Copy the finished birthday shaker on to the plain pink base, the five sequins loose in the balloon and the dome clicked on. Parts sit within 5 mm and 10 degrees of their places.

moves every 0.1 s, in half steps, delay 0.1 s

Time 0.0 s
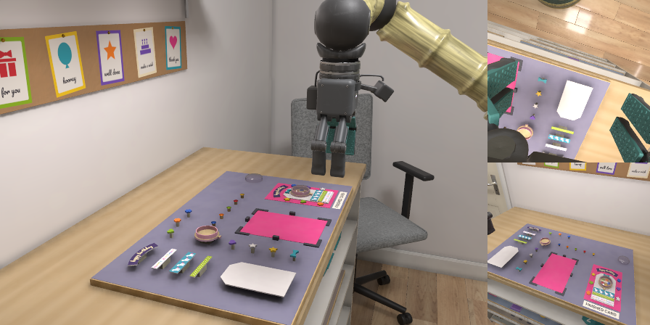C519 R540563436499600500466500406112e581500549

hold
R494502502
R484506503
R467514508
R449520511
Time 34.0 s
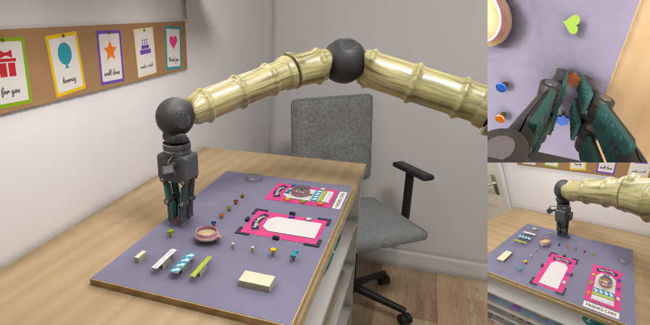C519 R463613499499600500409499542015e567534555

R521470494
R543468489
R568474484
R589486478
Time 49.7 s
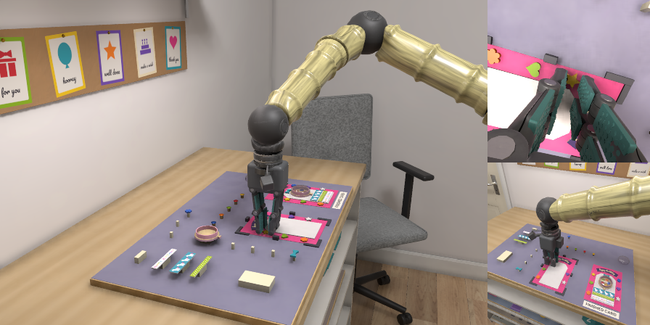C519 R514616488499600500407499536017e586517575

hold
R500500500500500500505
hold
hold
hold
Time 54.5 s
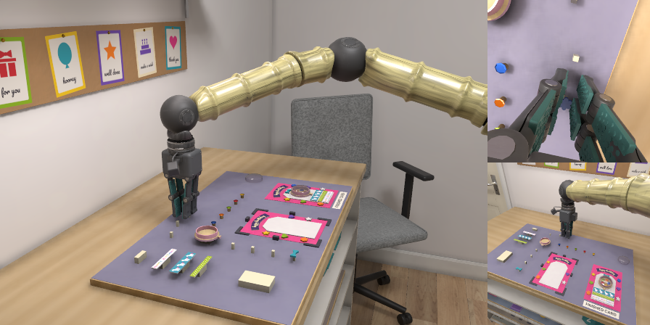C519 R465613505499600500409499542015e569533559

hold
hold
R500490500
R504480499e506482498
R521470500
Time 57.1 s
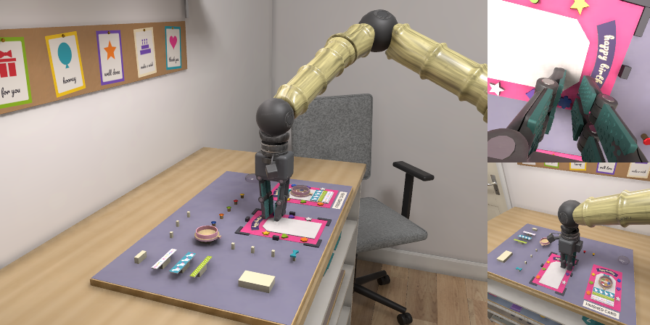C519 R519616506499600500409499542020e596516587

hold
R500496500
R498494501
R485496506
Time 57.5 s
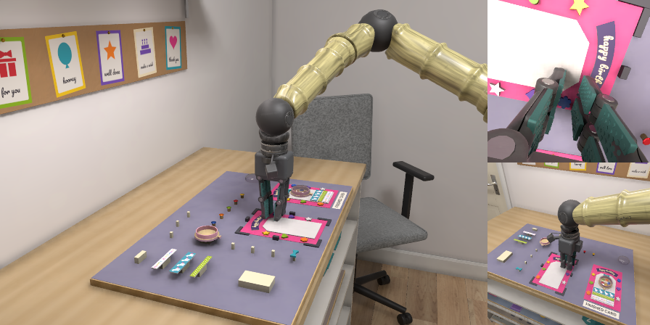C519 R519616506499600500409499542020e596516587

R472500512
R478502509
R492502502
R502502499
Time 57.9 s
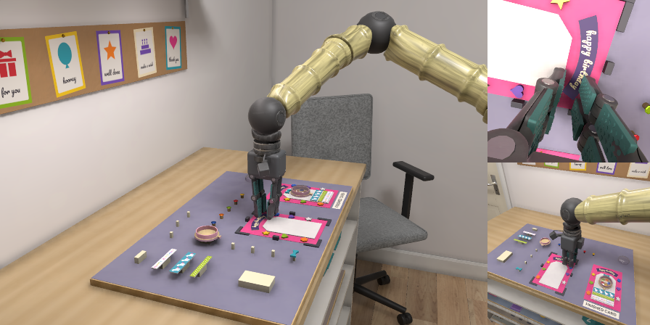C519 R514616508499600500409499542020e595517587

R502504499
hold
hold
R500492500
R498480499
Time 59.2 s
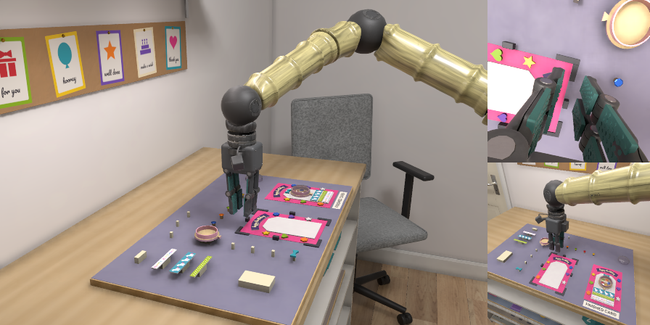C519 R499606491500600500408500540023e583517570

R433500428501498502500
R435502428
R433500428499498502500
R433500428499496502500
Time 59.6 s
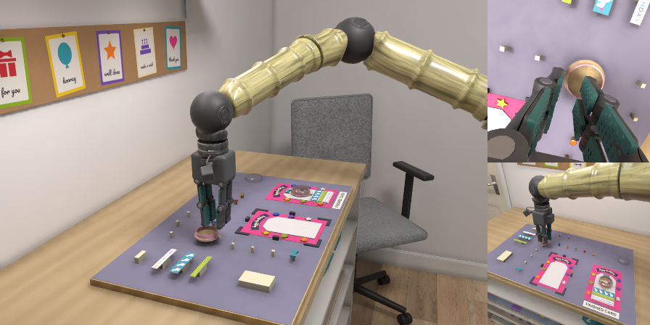C519 R484606475500600501408500539023e571521553

R433502430
R433502430501498502500
R442504438501498502500
R454508449501498502500
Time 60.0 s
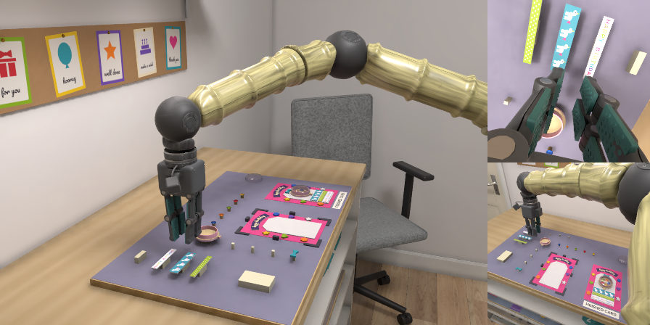C519 R469607460500600500407500537023e562529533

R468512468
R480512481
R491508492
hold
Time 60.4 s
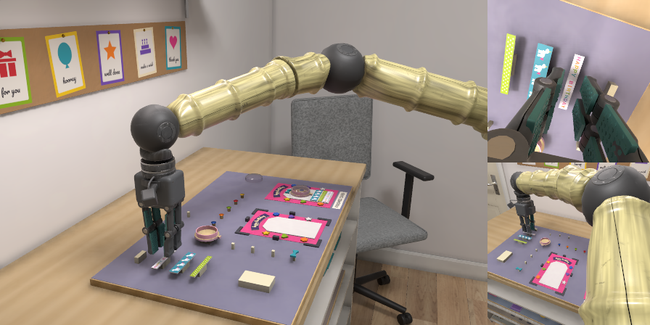C519 R461609452500600500407500536023e558535521

hold
hold
hold
R502512499
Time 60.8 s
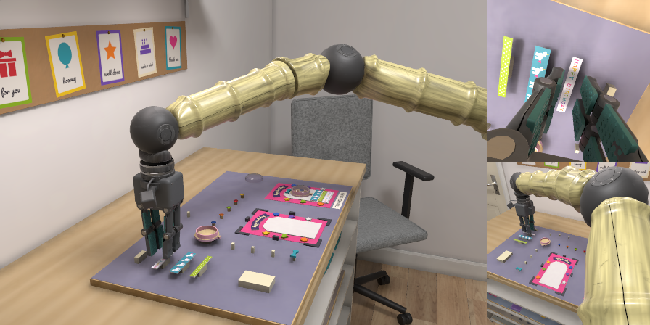C519 R461609452499600500407499536023e558535521

R502522501
R501524502
R500516500
R500510500
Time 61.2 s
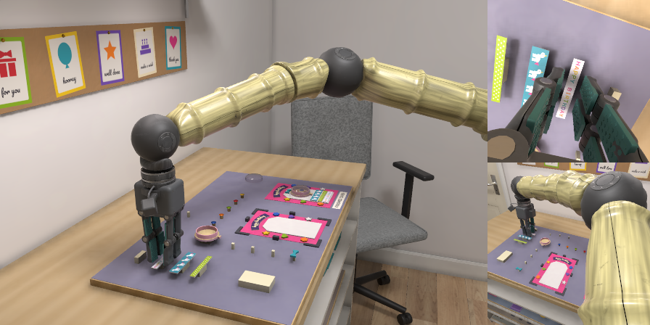C519 R461613452499600500407499536023e557537522

R500504500
hold
R500500500500500500487
Re501494498
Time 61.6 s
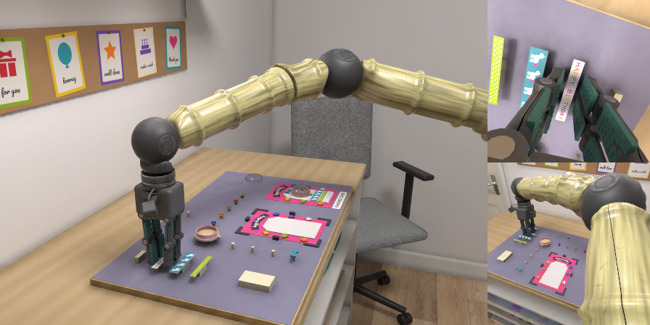C519 R461614452499600500407499536023e557537522

hold
hold
hold
R502500499500500500497
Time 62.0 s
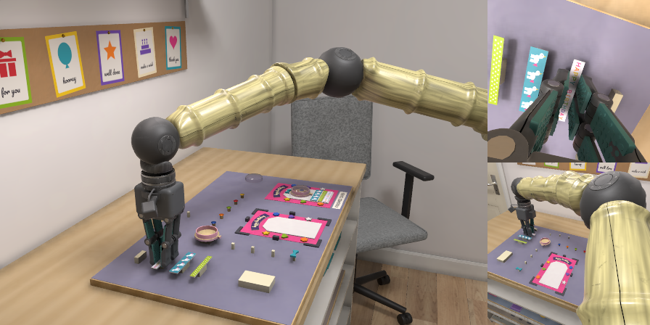C519 R461614452499600500407499536012e557537521

hold
hold
R500490500
R502480501
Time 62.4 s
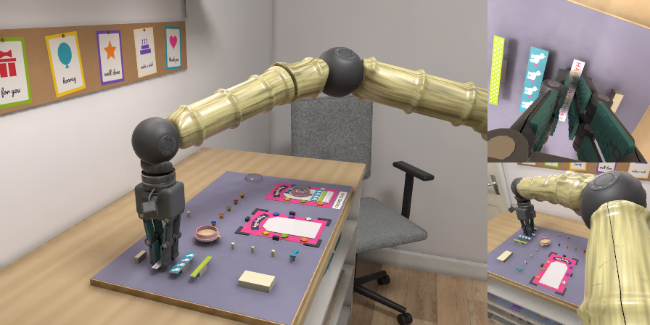C519 R461614452499600500407499536012e557537522

R517468508
R538464516
R565470531
R587482539
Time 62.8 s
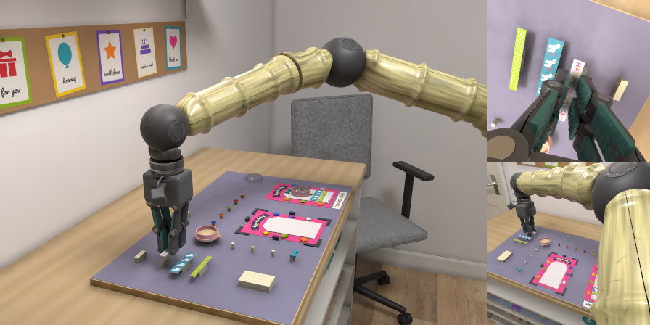C519 R467608454499600501407499536012e559531526

R597492544
R599498546
R599500546
R599498546e549460575
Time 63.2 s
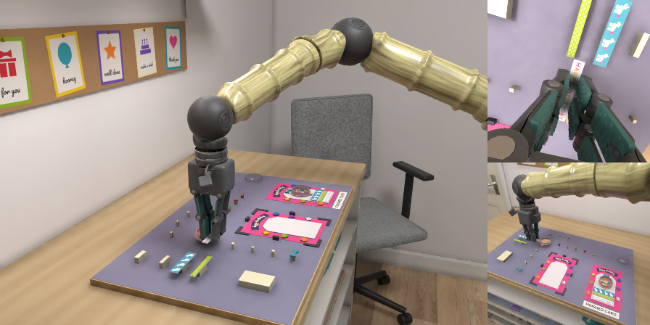C519 R488606464498600500407498536012e568521545

R601498545e550462571
R601500545e552466570
R599500546
R599500546
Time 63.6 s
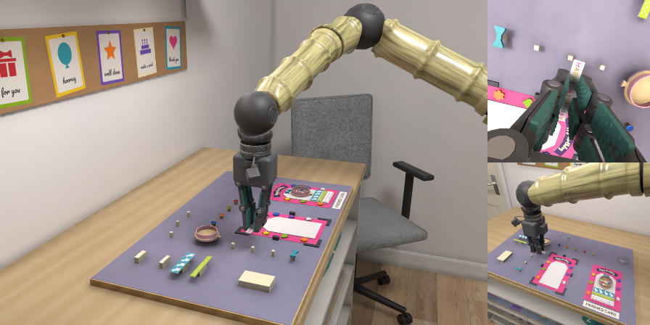C519 R509606473498600500407498536012e579512561

R599500546
R599504546
R594514541
R582522536
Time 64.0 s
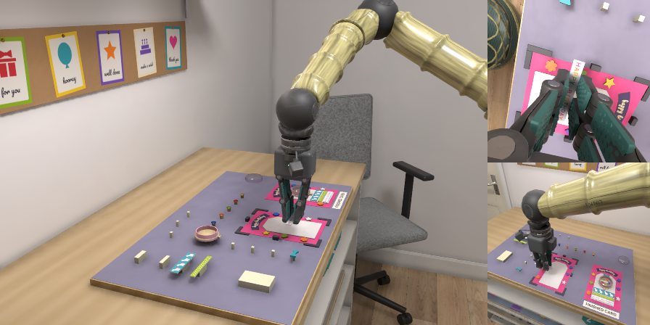C519 R531607483498600500407498536012e592507575

R555534525
R529542512
R509534503
R502518499
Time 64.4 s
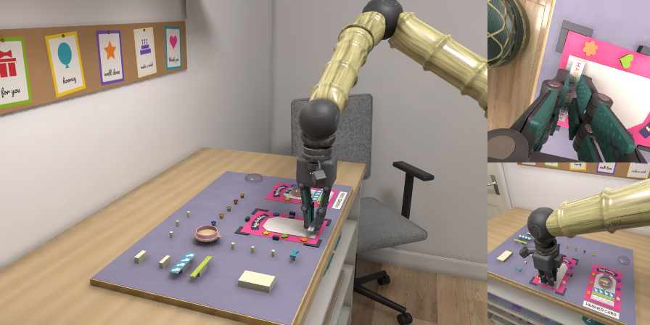C519 R541615488499600500407499536012e597508582

hold
hold
R500500500
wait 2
R499502498
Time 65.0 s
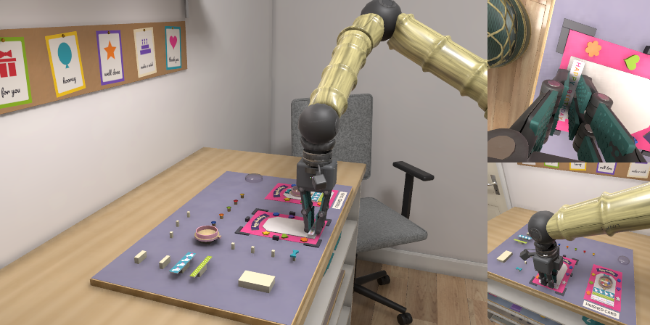C519 R541616488499600500407499536012e596509582

R499502498500500500505
R499502498
hold
hold
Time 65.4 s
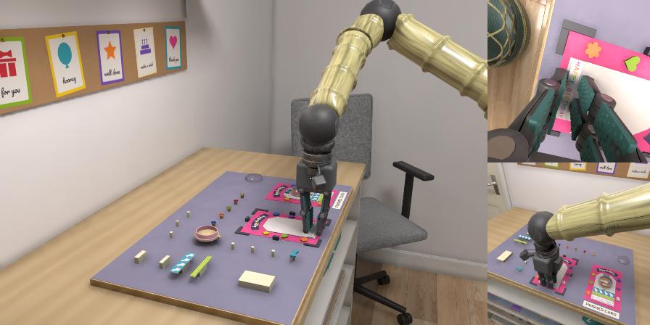C519 R541616488499600500407499536017e596509582

hold
R500496500
R498494501
R487494504
R476498509
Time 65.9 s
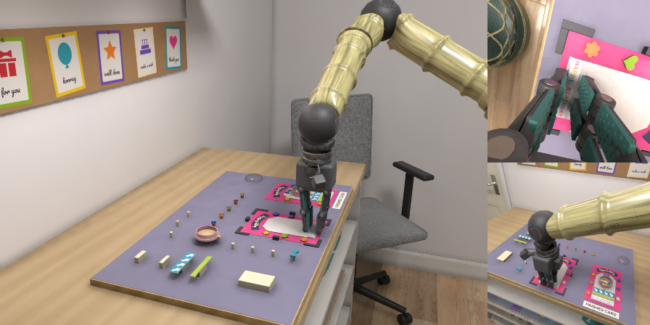C519 R541615488499600500407499536017e596509582

R481502508
R492504502
R499504498
R499504498
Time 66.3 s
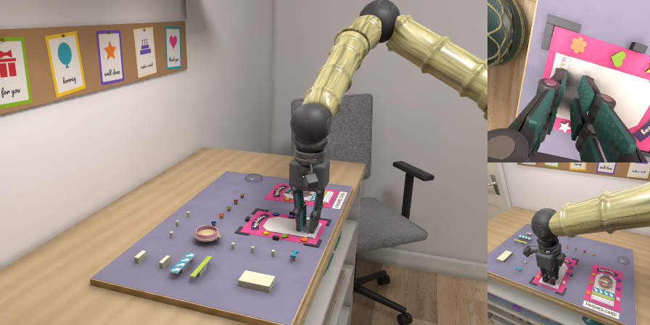C519 R537616489499600500407499536017e596510582

R500504500
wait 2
R500492500
R498482499
R487468491
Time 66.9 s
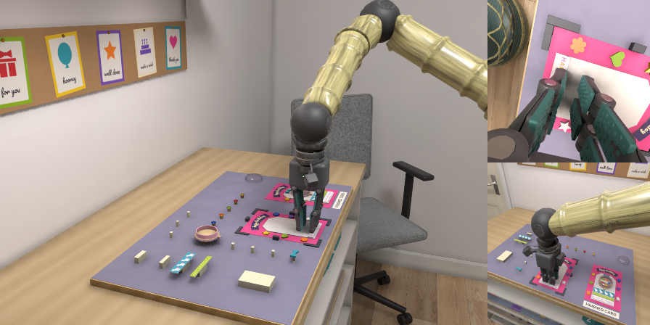C519 R537615489499600500407499536017e596510582

R472460481500500500505
R448466465
R428478453500500500504
R418490447
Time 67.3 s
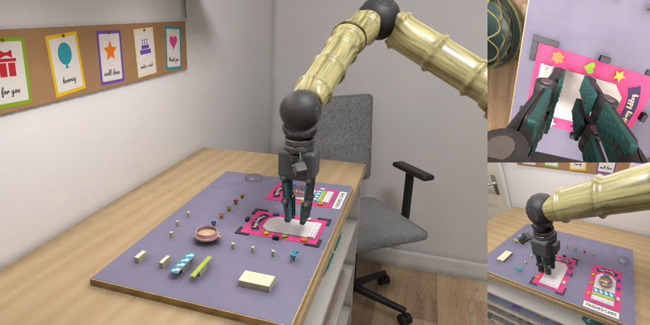C519 R529608484499600500407499536025e594507578

R415496446500500500503
R418500447
R416500448
R418502447
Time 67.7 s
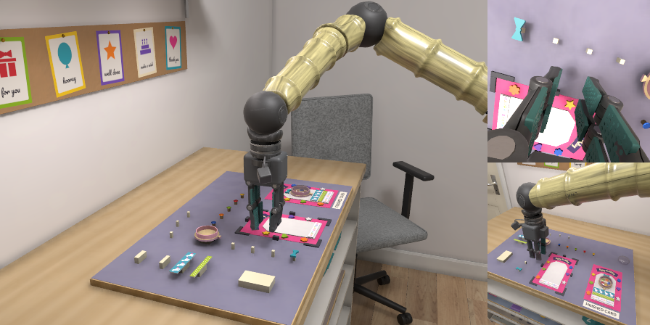C519 R510606472500600500407500536029e582511564

R418502447
R415500446
R416500448
R416502448
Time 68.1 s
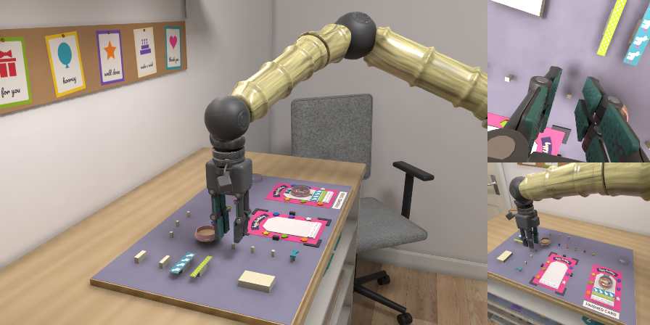C519 R492606461501600500407500536029e571517549

R418502449
R428504453
R441508461
R461512474
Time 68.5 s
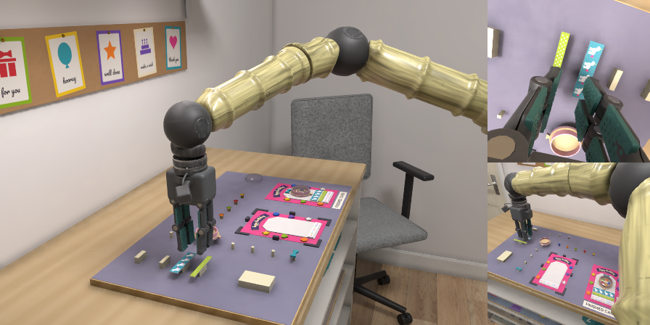C519 R476607451501600500407501536029e563526532

R477514486
R490508495
hold
hold
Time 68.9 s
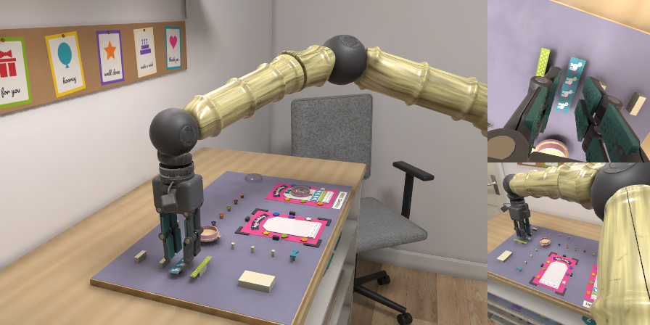C519 R471609448500600500407500536029e560530525

hold
R501512502
R501522502
R500524500
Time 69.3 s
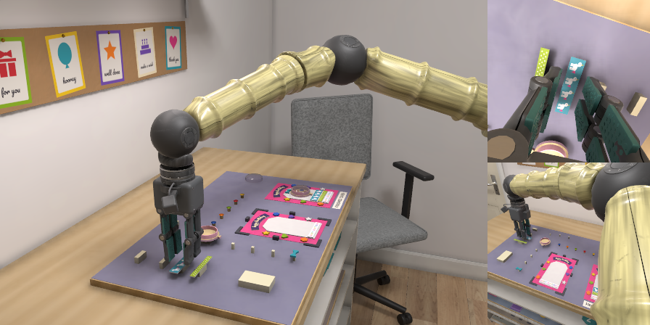C519 R471611448500600500407500536029e560530526

R500516500
R500508500
R500504500
R500502500501500502487
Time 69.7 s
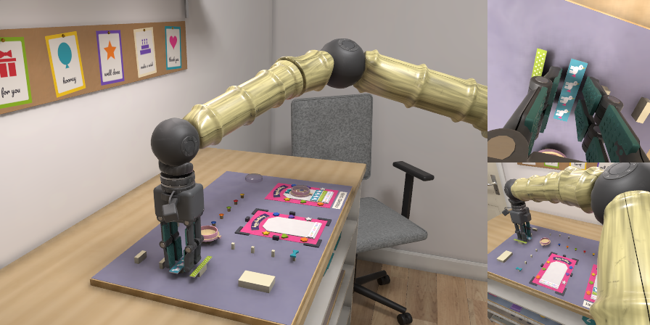C519 R471614448500600500407500536029e559532526

hold
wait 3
R500498500500500500497
hold
hold
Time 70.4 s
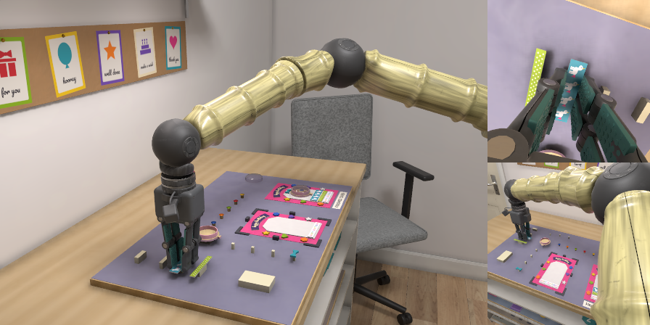C519 R471614448499600500407499536018e559532526

hold
R500490500
R502480501
R518470511
R536466523
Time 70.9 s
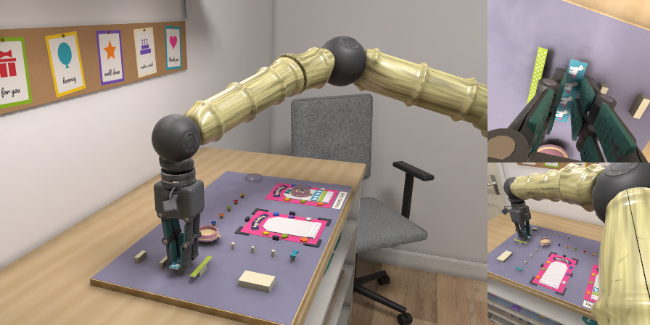C519 R472611449499600500407499536018e560531526

R558472539
R577484554e538452580
R587494562499500498500e545454587
R591496561
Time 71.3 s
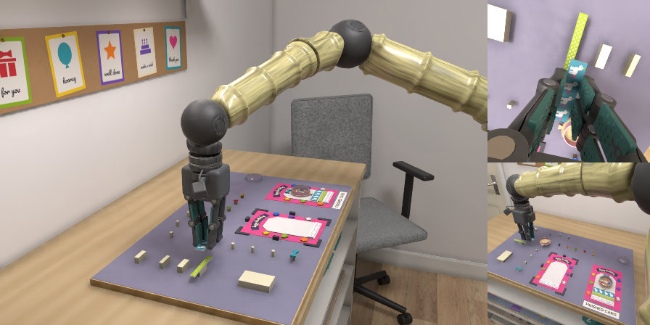C519 R485607458498600500407498536018e566522539

R591500561
R590500563
R590500563
R591500561
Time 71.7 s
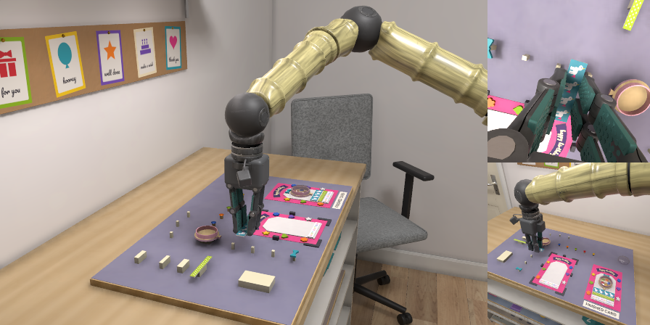C519 R505606471498600500407498536018e577514557

R591500561
R589502561
R584512559
R574524551
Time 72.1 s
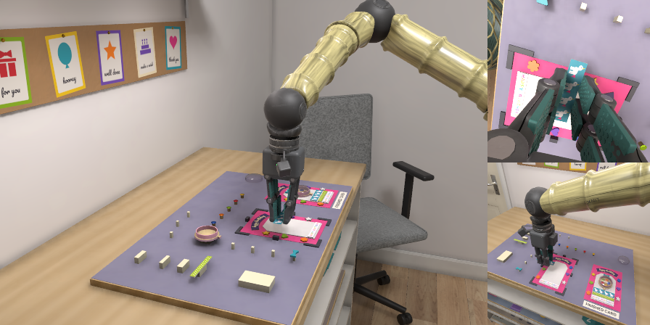C519 R524607484498600500407498536018e590509574

R549536533
R526540517
R510532505
R502518499
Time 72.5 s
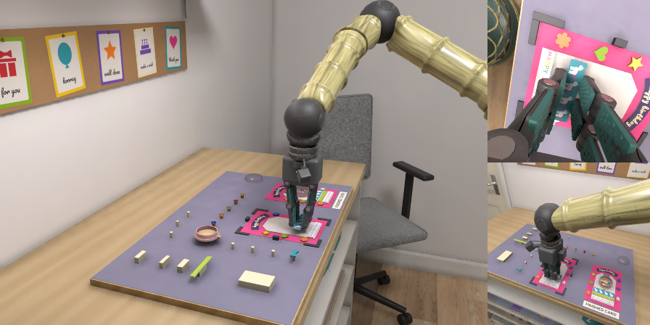C519 R534614491499600500407499536018e596510582

hold
R500502500
hold
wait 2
R499502498500500500505
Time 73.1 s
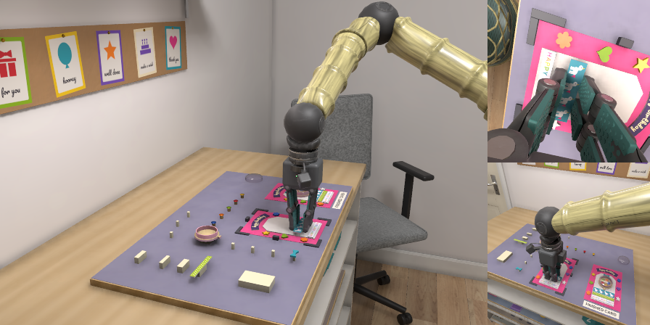C519 R534616491499600500407499536018e595511582

hold
hold
hold
hold
R500496500
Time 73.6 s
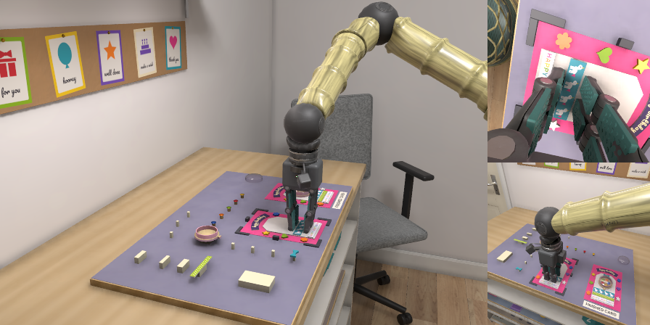C519 R534616490499600500407499536023e595511582

R498494501
R483494505
R470498511
R478504509
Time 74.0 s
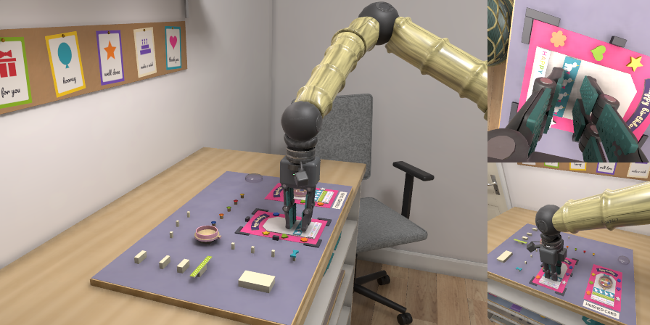C519 R531615491499600500407499536023e595511582

R492504502
R499502498
R499504498
hold
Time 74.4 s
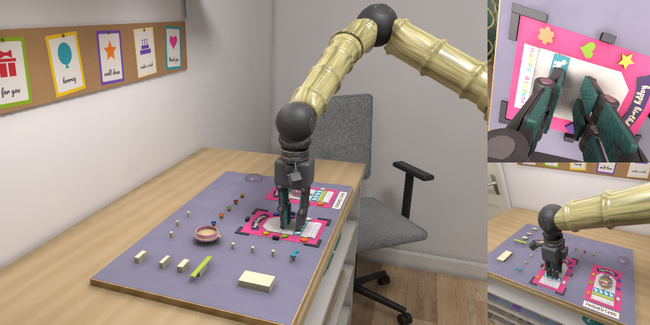C519 R529616492499600500407499536023e594512582

hold
R500492500
R498480499
R488466489
R476460474
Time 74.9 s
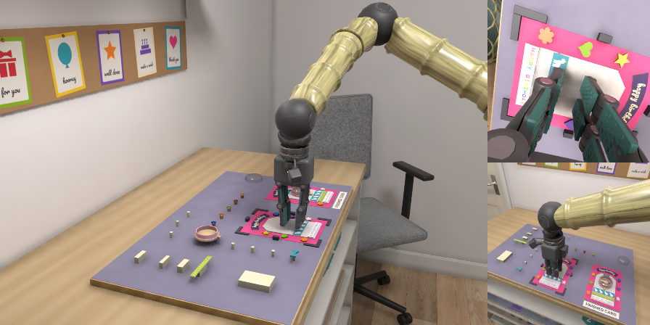C519 R529613492499600500407499536023e595512582

R455468453
R438480437
R429492429
R429496429
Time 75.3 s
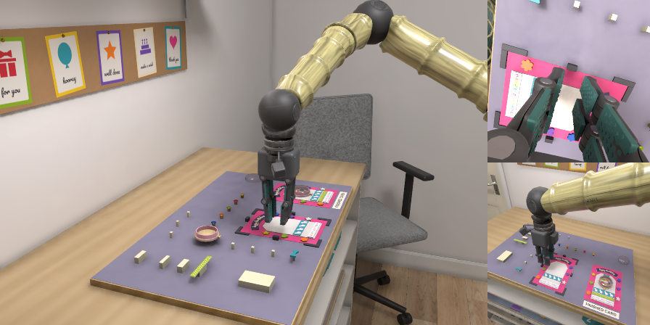C519 R518607481500600500407499536023e588510573

R429498429
R429500429
R429502429
R429502429
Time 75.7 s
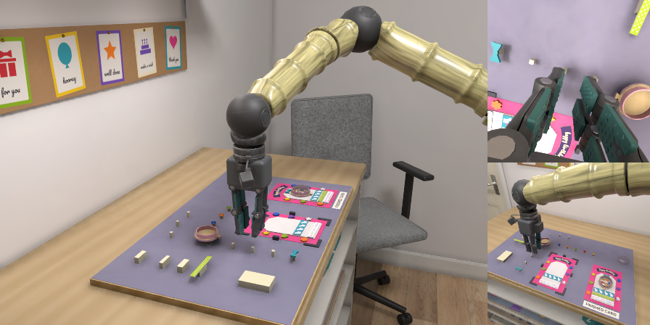C519 R502606466500600500407500536023e576514557

R429500429
R431500431
R440504438
R450508450
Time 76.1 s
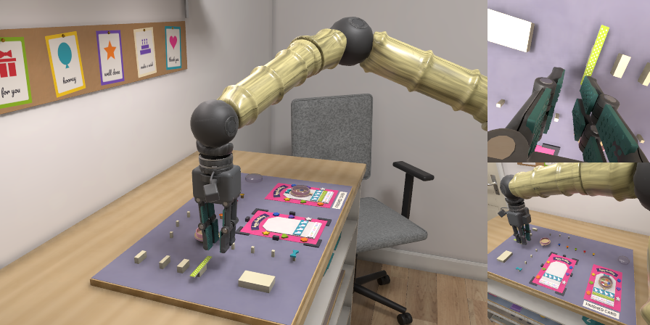C519 R487607451500600500407500536023e567520539

R466512468
R480514481
R491510492
hold
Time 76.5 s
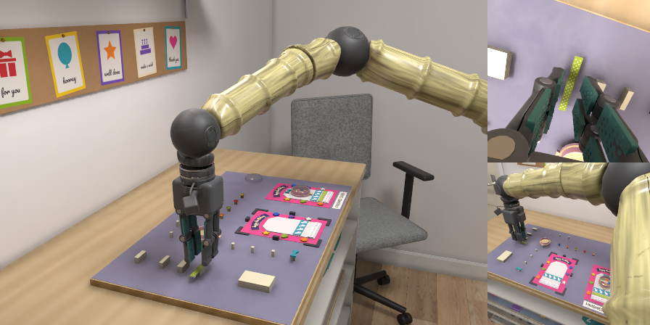C519 R480609444500600500407500536023e562525529

hold
hold
R500510500
R500522500
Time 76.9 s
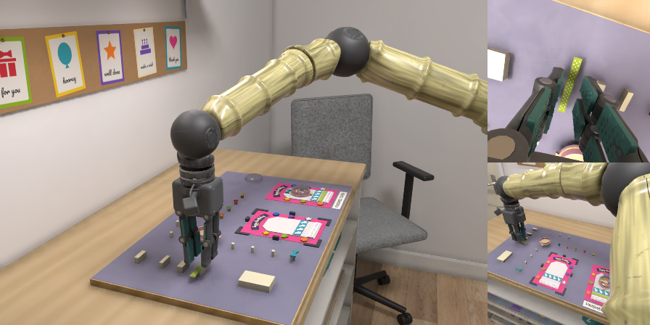C519 R480609444499600500407499536023e562526529

R500524500
R500516500
R502508499
R502504499
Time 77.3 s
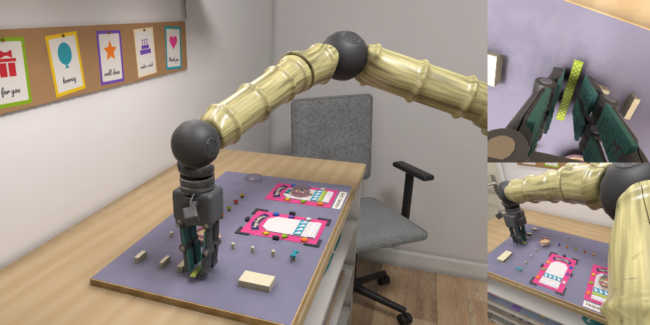C519 R480614444499600500407499536023e561528529

hold
R500500500500500500486
hold
hold
